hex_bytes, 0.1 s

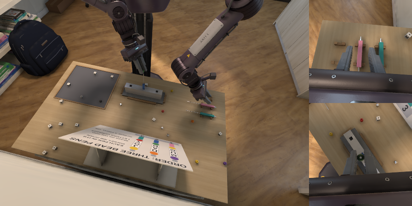R -27 523 485, 37 87 -34, -68 0 -74, 14. L 323 646 414, 69 71 -15, -22 0 -98, 32. Base. Camera 786, 5 86 50, 100 -5 0

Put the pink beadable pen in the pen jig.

813804816800800800FF2800800800800800800B5B800800800
